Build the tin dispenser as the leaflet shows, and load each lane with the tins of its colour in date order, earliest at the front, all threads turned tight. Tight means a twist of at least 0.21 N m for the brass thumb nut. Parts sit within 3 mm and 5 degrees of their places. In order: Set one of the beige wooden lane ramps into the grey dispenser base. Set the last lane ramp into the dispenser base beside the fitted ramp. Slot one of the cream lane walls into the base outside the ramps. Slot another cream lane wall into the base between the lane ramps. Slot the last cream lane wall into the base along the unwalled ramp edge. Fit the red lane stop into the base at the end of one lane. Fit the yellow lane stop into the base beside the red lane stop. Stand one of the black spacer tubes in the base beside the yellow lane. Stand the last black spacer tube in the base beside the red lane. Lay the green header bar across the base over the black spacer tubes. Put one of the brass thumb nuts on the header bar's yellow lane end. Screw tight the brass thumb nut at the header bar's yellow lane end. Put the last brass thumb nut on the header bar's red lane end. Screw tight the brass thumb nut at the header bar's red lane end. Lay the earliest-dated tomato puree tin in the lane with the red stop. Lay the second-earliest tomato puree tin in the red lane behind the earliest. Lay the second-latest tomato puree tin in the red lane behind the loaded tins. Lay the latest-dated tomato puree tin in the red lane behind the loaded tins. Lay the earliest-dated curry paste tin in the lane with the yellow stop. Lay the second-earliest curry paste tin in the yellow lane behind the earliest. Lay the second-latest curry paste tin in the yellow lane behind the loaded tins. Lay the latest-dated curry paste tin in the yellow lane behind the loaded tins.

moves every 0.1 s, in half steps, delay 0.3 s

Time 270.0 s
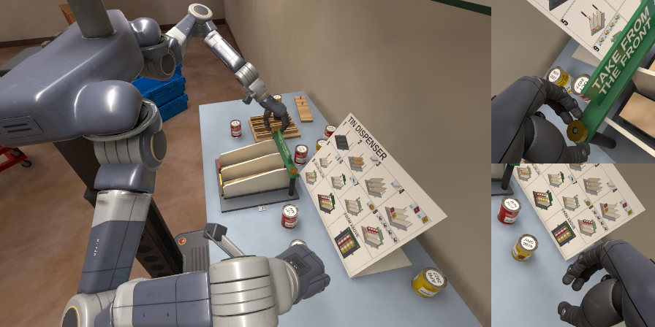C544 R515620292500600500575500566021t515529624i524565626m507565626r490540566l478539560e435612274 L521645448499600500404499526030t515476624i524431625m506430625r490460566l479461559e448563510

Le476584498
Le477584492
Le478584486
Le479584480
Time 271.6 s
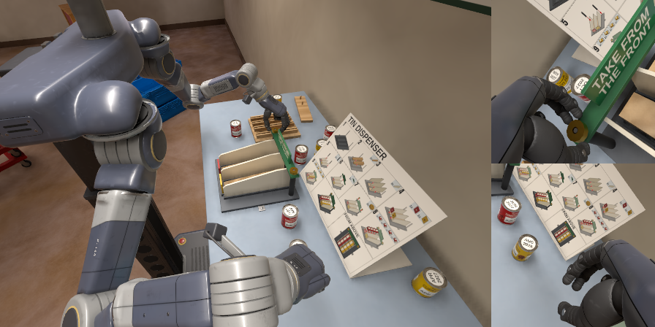C544 R515620293500600500575500566023t515528624i524566626m507566626r490540566l478539560e435612274 L521644448499600500404499526032t515477624i524430625m506429625r490460566l479461560e434629485

R504504596511506504500m500517500 L450468565500502500500
R502508606511506506500e524518512 L443472573500504500500
R502510606511506506500e527514511 L440474577
R505510604513506504500e532518514 L440474577500502500500
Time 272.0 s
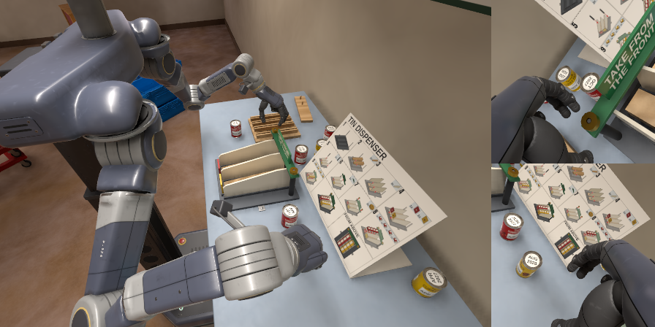C544 R516619308497600506578498563075t515502624i524592626m506592626r490540566l478539560e439614276 L515636455499600500404499527052t515486624i524420625m506420625r490460566l479461560e430627487

R506510605513506504500e538520517 L441474575500502500500
R506508605513508506500e544518518 L441474573500504500500
R505508604513508506500e545516520 L441474575
R503510604513506504500e547516522 L440474577500502502500
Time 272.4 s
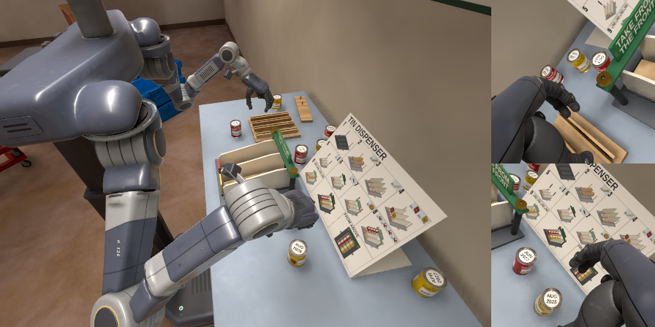C544 R517622332493599515581497559081t515499624i524595626m507595626r490540566l478539560e446618279 L501630472500600500404500529052t515487624i524420625m506420625r490460566l479461560e418627488

R503510604513506504500 L441476575500502502500
R503510604513508504500 L441474575
R499508603513508504500 L443474573500502500500e465474514
R495508603513506506500 L445476570500504500500
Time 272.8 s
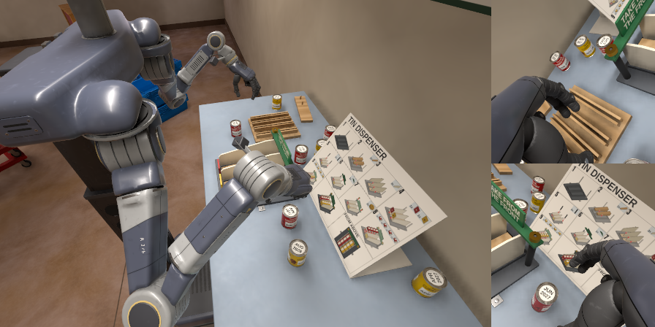C544 R518624356489596526584495554081t515499624i524595626m507595626r490540566l478539560e457622284 L488624489500600500405500531052t515487624i524420625m506420625r490460566l479461560e408624490

R491508602513506506500 L451482561
R486510603513508504500e545516548 L464492543
R482510603513508504500 L478498525
R477508600513508506500
